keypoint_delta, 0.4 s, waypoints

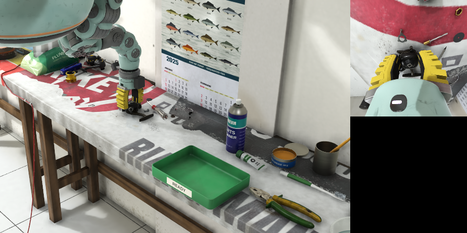R -138 758 1557, 0 100 0, 67 0 74, 39. Camera 1512, 1 46 89, 100 -2 0

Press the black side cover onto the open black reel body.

R500501500490500488509500512
